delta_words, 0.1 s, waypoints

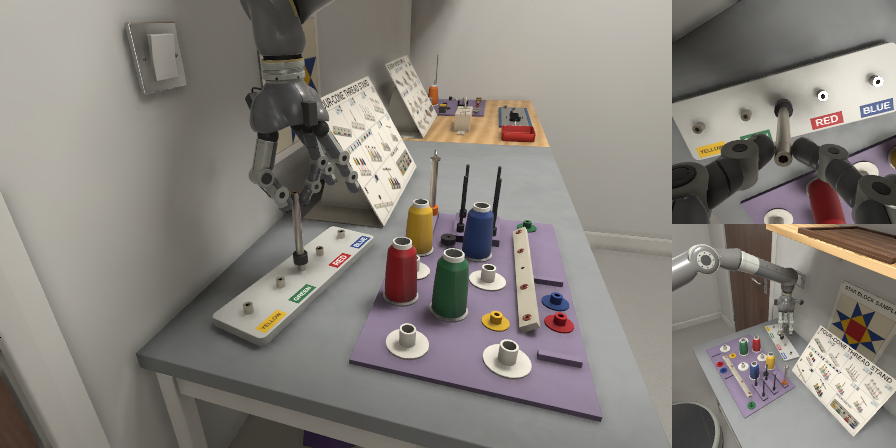R -76 244 612, 0 100 0, 77 0 64, 13, tips 0 -20 176, 30 98 176, 0 17 178, -30 100 175. Base. Camera 404, -2 44 90, 100 4 0

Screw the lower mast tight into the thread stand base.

R right 0 ccw 48 open 1t500500500i500513492m500500500r500514491
